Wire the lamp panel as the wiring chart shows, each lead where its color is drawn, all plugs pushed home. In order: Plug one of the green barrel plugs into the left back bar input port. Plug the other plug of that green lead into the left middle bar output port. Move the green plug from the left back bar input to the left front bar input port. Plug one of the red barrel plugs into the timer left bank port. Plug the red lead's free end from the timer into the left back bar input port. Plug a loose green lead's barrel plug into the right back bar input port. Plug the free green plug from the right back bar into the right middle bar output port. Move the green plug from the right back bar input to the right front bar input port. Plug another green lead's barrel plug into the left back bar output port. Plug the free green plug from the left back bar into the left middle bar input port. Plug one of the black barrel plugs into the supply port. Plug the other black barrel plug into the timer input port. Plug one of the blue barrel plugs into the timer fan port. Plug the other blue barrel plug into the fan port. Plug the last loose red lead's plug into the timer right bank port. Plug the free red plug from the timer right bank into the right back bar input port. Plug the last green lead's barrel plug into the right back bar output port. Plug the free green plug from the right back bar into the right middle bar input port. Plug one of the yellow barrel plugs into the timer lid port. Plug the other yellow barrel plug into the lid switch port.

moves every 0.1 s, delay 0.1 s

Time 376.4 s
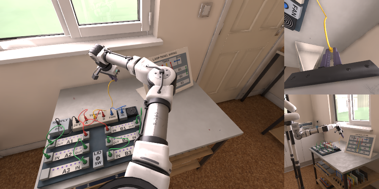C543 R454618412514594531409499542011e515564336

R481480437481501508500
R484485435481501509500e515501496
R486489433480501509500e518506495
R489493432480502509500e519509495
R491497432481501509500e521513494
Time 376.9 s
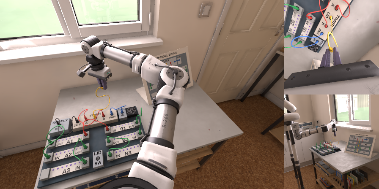C543 R446610379499600499410500544011e522562333

R495501433481501509500e523518493
R500506433481501510500e529527490
R504510432480502510500e530532488
R506513432480502510500e531533485
R506514434481501509500e529536483
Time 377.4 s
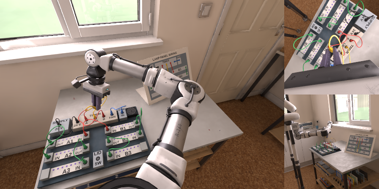C543 R445612345483593468412500547011e535573329

R505515441484501508500e526536482
R504516449486501507500e522534482
R503518458489501506500e518530483
R502520468492500504500e512526486
R501521478495500502500e507520490
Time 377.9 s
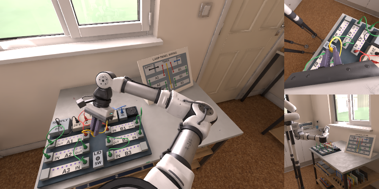C543 R448620319472580448412500548011e548589320

R499523485e504516493
R499524489e503515494
R498523491e502512495
R498524491e502512495
R499523492e502511495
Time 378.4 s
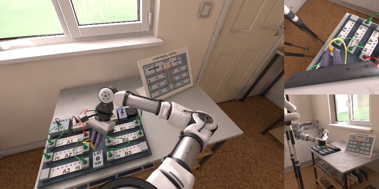C543 R448631312471578445412501548011e550598316

R499520493e502510495
R499516494
R500512495
R500508497
R500504499
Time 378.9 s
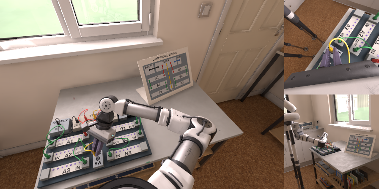C543 R447641308471578445412501548011e551603314

hold
hold
R500503500
R501507500
R501508500
R501507501
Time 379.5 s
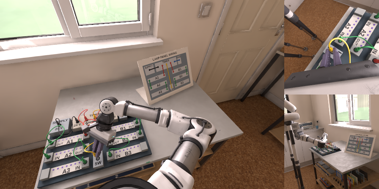C543 R447643308471579445412501548011e551604313

R501506501
R501506500
R500507500
R500507500
R500508500
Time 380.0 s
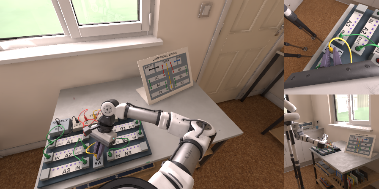C543 R448647308471579445412501548011e551606312

R500510500
R500511500
R500511500e502501499
R500509500e501500500
Re499500501
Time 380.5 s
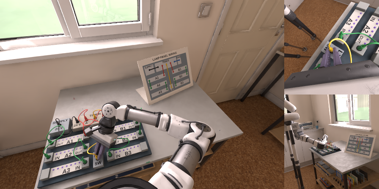C543 R448649308470578445412501548011e551607312

hold
hold
R500504500
R500501500
R500500500
R500498501
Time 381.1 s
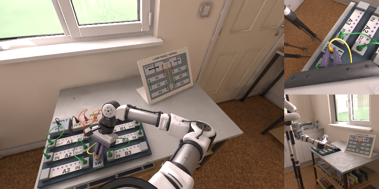C543 R448649308470578445412501548011e551607312

hold
hold
R500500500
hold
hold
hold
R500500500500500500515
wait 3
